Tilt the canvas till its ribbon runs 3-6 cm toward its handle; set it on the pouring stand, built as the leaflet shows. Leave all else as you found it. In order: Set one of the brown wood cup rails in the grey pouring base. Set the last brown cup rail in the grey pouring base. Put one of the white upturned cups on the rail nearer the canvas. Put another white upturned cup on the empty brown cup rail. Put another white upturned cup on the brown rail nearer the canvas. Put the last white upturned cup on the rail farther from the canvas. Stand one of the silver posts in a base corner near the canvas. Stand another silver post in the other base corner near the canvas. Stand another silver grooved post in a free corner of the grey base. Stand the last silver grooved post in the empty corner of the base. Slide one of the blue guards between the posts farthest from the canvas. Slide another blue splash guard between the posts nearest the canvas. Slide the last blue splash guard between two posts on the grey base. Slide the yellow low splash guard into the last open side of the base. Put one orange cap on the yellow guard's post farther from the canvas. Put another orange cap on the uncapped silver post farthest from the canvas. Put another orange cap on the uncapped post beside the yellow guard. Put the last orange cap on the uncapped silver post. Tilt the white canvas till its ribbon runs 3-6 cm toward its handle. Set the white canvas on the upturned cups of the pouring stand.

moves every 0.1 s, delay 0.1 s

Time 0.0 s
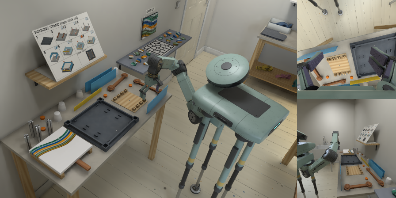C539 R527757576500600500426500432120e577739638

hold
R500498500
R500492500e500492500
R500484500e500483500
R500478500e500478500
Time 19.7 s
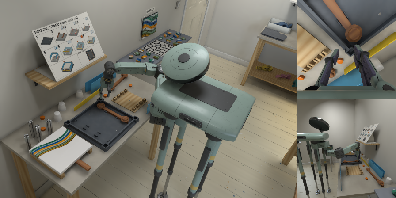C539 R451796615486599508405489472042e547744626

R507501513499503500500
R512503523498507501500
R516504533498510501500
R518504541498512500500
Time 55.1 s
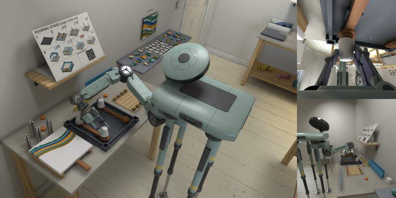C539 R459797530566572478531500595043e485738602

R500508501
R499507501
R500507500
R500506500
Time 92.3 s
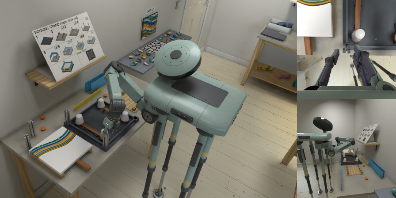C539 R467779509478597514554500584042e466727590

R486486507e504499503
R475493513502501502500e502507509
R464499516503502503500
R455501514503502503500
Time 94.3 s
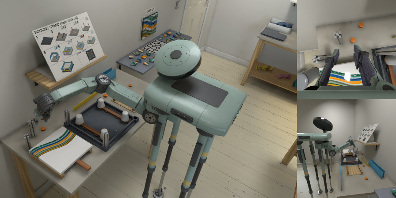C539 R368778520466588533568499573042e451736566

R471507503
R483508503
R491507502500500502500
hold
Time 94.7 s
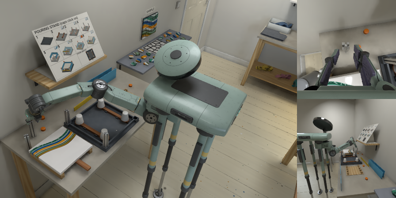C539 R357781521465587534569499573042e448740557

hold
hold
hold
R499503501500498500500
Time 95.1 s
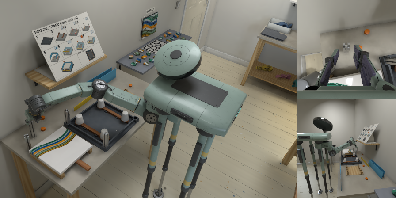C539 R357781521464587534569500573042e448740557

R497506503500496500500
R495513506
R493518507500498500500
R492520508
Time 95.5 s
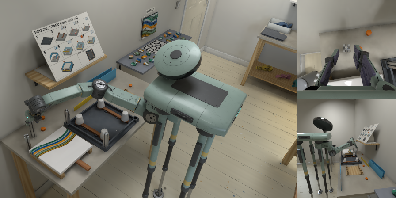C539 R355785523463587533566500575042e448742559

R492518508
R494514506
R496510504
R498505502
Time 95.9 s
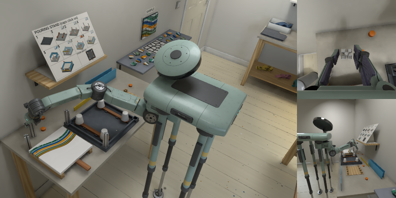C539 R352793526462587533565500576042e447746560

hold
hold
R500500500500500500473
hold
hold
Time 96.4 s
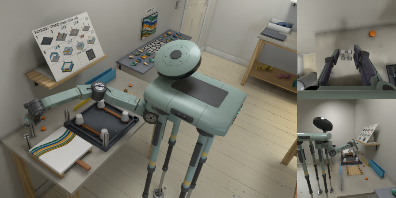C539 R352793526462587533565500576040e447747560

hold
hold
hold
hold
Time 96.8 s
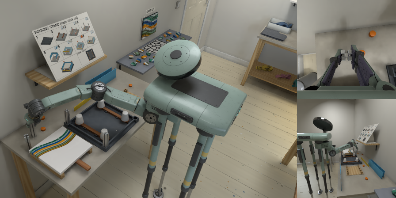C539 R352793526462587533565500576024e447747560

hold
hold
hold
R500493500
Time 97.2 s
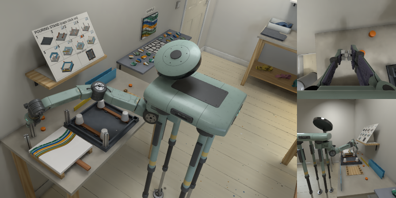C539 R352793526462587533565500576023e447747560

R501486500
R506480504501500501500
R512479510501500502500
R522484520502499502500
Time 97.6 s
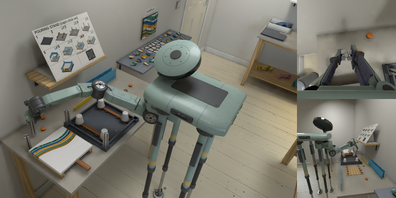C539 R353787527461586533565500576023e448744561

R531489529503498503500
R536494535503498503500
R538496540503498502500
R538498542503498501500e529501551
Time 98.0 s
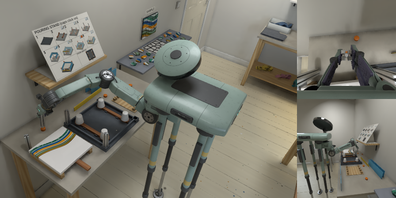C539 R366783541456582536563500578023e456737580

R538499543503499501500e530510550
R537500542502499501500e534506546
R537498540501499501500
R539497539501499500500
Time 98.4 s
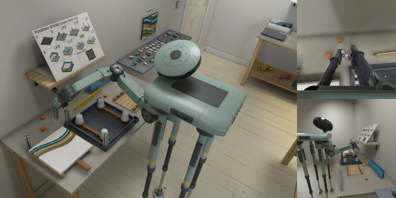C539 R383782559452580537561499580023e469738602

R540497539501498500500
R542496538
R543496536500499500500
R543497535
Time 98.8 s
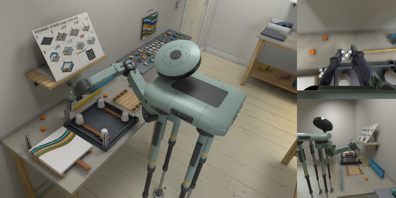C539 R400781576450579537559499581023e489737618

R543497536500499500500
R542497536500498499500
R542498537
R541498539498499498500
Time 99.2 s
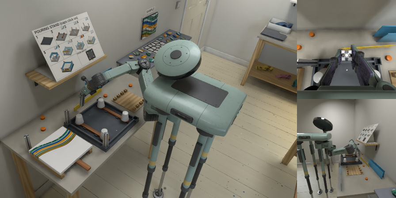C539 R418780592450579535557499582023e513739629

R538496539497499497500
R536495542497499495500
R532496541496499494500e545509499
R525498537496499495500e535506497
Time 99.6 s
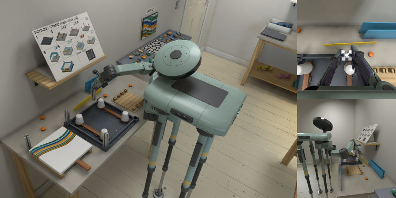C539 R434778610453583531555500583023e538745634

R518502529497500496500
R511506519498500497500
R505508510
R502506504
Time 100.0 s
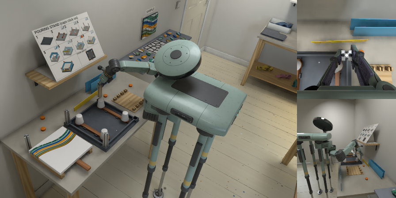C539 R441780621458587527554500584023e549749633

hold
hold
hold
R499504500500500499500
R499509500
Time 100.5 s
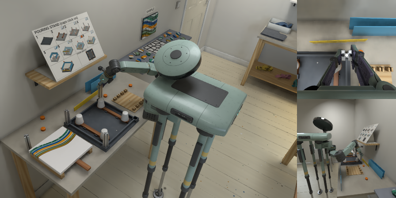C539 R441781622458586527555500584023e550750633

R500511500
R500510500501500500500
R500508500
R500508500
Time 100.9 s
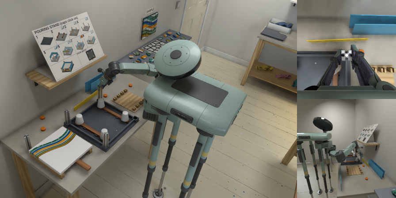C539 R441786622459587528555499584023e550751634

R500509500
R500511500
R500510500
R500508500
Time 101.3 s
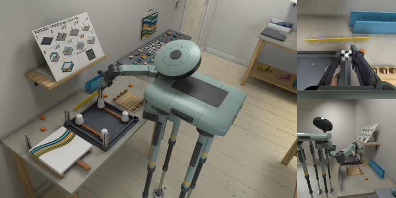C539 R441790622459587528555499584023e550753634

hold
hold
hold
R500500500500500500519
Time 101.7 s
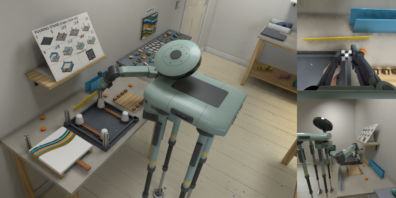C539 R441792622459587528555499584023e550754634

hold
hold
hold
hold
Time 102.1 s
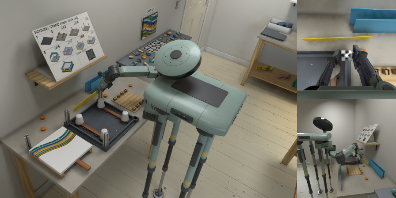C539 R441792622459587528555499584039e550754634

hold
R502498499
R504492497
R507486496
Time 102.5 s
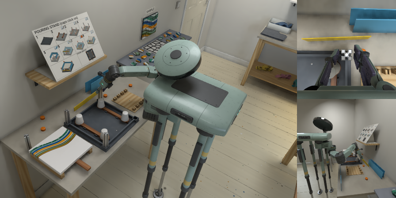C539 R442791622459587528555499584043e551754634

R508483495
R509480493
R511477492
R508478489500499499500
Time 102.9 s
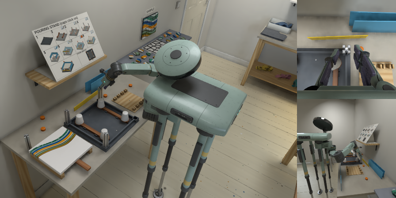C539 R445783619459586528555499584043e553750633

R501483483500497498500
R492491474500493497500
R482500466501490496500
R474506461501488495500
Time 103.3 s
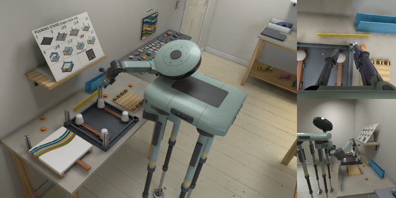C539 R445777610459588526548497588043e550745632

R468510459501487494500
R464512458501486495500
R464511461500486496500
R466508466499487496500e451500495
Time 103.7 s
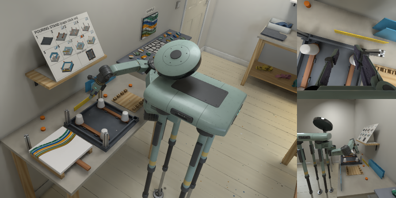C539 R431781591462590520529492595043e529739632

R470505473500489496500e458501494
R476503480500492498500
R483501486500494499500
R491500493
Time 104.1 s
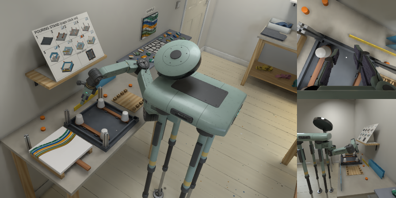C539 R419783580465592514515490598043e511739629

R496500497499499500500
hold
hold
hold
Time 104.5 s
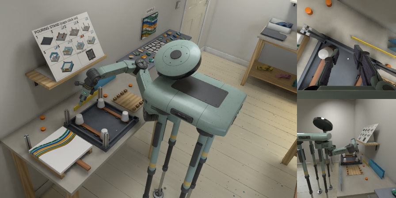C539 R417783579465593513513491599043e508739628

B499502500
B495507500
B489515500
B484524500
B481530499
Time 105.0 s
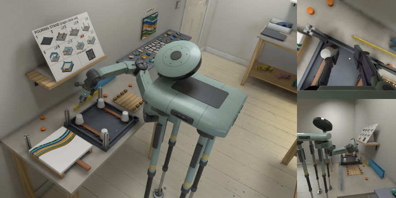C539 R417783575465593513513491599043e508739624

B478534499
B475537500
B475538500
B477536499
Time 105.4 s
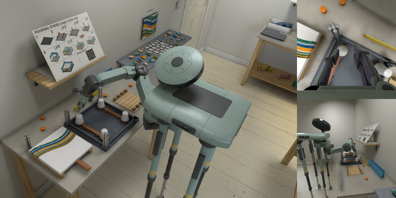C539 R418783558465593513513491599043e508739607

R500501501 B479532499
B483526500
B487520500
B492512500
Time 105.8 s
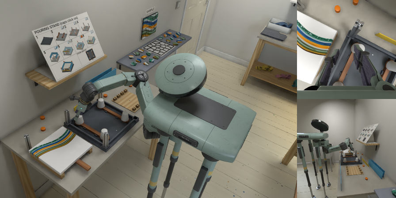C539 R418783541465593513513491599043e509739590

hold
hold
hold
hold
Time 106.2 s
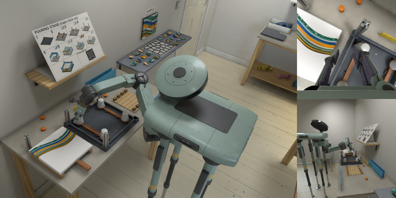C539 R418783538465593513513491599043e509739586

hold
hold
R495500497500499500500
R488499492500497499500
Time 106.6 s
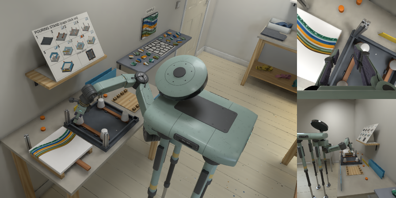C539 R418783538465593513513491599043e509739587

R478498486500494498500
R469497482499492497500
R461496477499489497500
R458496474499488497500
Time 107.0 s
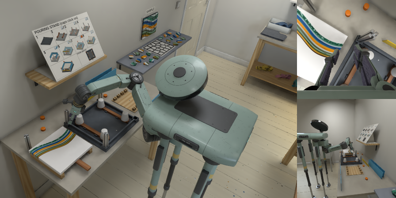C539 R409782532467594510504491600043e499738582

R457496473499488497500
R455496473498487498500
R455496473498487498500
R455496473498487498500
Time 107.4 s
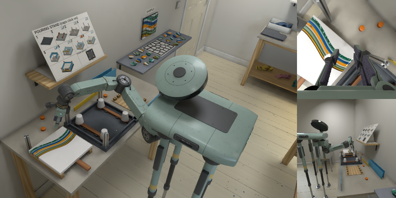C539 R390781520471596502485494599043e480739571

R455495472498487499500
R455494473498487499500
R458493475498488500500
R462494477498489500500
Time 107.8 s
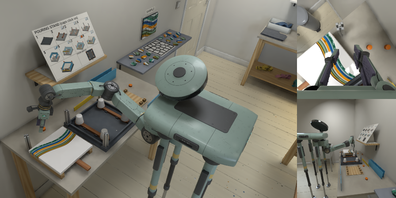C539 R369778506476597492464498593043e460742549

R468497481499491500500
R475501486499493501500
R484506491499496501500
R492509496
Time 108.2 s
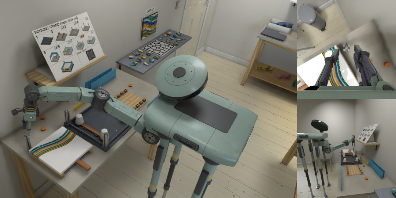C539 R357777498478597487452501588043e452744533

R497506500
R500502500
hold
hold
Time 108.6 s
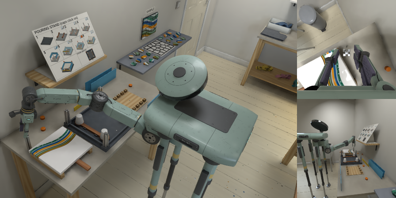C539 R355780497478597487452501588043e452744533

hold
hold
R500500501
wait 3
R500505501
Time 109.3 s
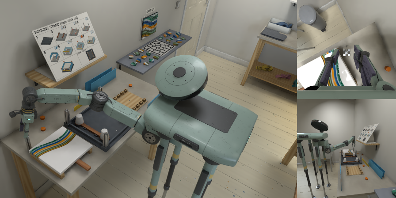C539 R356780497477597487452500588043e452744534

R500511501
R500517500
R500521499
R500521500
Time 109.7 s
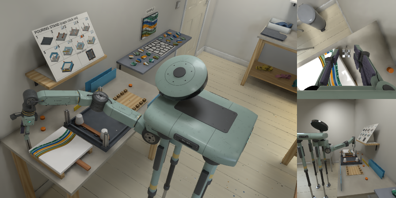C539 R356785498477597487452500588043e452746535

R500518500
R500514500
R500510500
R500505500
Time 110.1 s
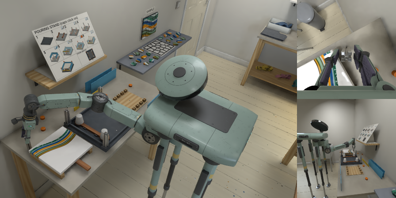C539 R356792498477597487452500588043e452750538

hold
hold
R500500500500500500473
hold
hold
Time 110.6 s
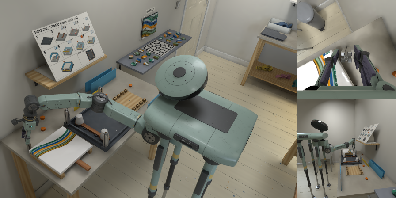C539 R356793498477597487452500588041e452751538

hold
hold
hold
hold
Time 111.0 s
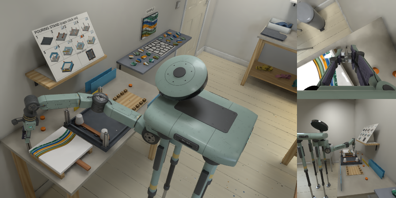C539 R356793498477597487452500588024e452751538

hold
hold
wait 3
R500494500
R501486501
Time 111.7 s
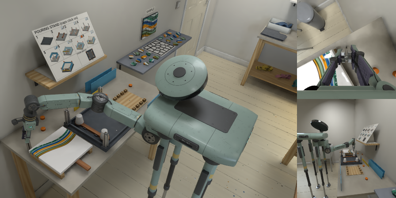C539 R356793498477597487452500588023e452751538

R505478505501499501500
R510474511501499502500
R518470521501498503500
R526472528501497503500
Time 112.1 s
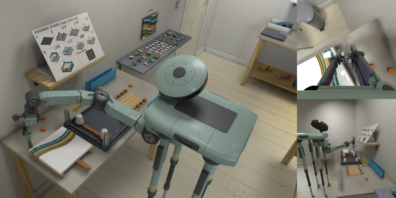C539 R358785500476596488451499587023e454747540

R533475531501496503500
R538478531501496504500e536494545
R542482529501496503500e538498543
R544488527500496502500
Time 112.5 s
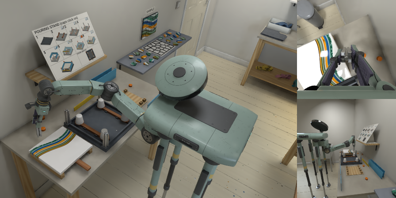C539 R371774513470595489447494585023e467742559

R547493524500497502500
R549496521500497501500
R550499519500496501500
R552502518500496501500
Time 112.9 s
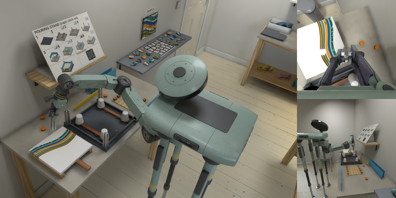C539 R394770525467593487443491581023e489743579

R551505516500496500500
R552507514500496500500
R552508513500497500500
R551509513500497500500
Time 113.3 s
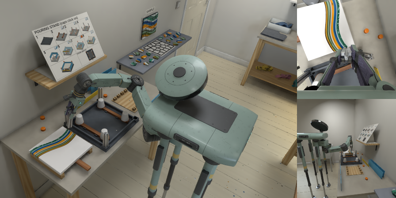C539 R413772532465593486439489578023e505746587

R551510513499496499500
R547509512499496499500
R540508510500497499500
R533507508500498499500
